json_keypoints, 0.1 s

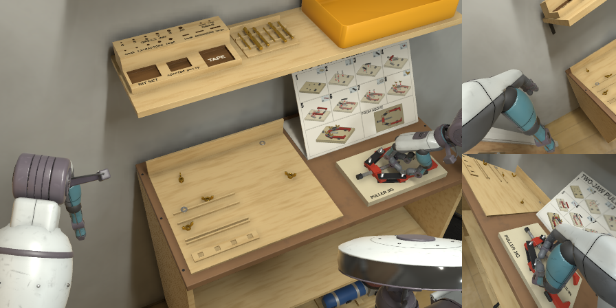R 608 -405 53, 0 0 -100, 87 50 0, 3, tips 24 40 133, 27 73 135, 9 54 86. L 643 495 317, 0 0 -100, -100 0 0, 119, tips 22 14 152, 30 -130 154, 6 -130 154. Base. Camera -136 444 1195, 64 -26 -72, -40 -92 -2
{"right": {"points": [609.0, -404.5, 173.0, 598.5, -410.4, 53.1, 618.4, -398.9, 53.0], "thumb": [24.3, 40.2, 133.4], "index": [27.4, 72.7, 135.3], "middle": [8.9, 54.3, 85.7]}, "left": {"points": [643.8, 495.3, 437.3, 574.0, 495.1, 317.5, 713.0, 495.3, 317.1], "thumb": [21.5, 13.6, 151.9], "index": [29.9, -129.6, 153.6], "middle": [5.8, -130.2, 154.5]}, "base": [0.0, 0.0, 0.000]}

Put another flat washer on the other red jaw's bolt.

{"right": {"points": [608.5, -405.0, 168.7, 599.4, -410.2, 48.8, 616.7, -400.2, 48.7], "thumb": [24.8, 43.3, 131.6], "index": [27.8, 70.0, 134.1], "middle": [8.8, 54.3, 85.6]}, "left": {"points": [643.9, 495.3, 437.1, 574.1, 495.1, 317.3, 713.1, 495.3, 316.9]}, "base": [0.0, 0.1, 0.000]}
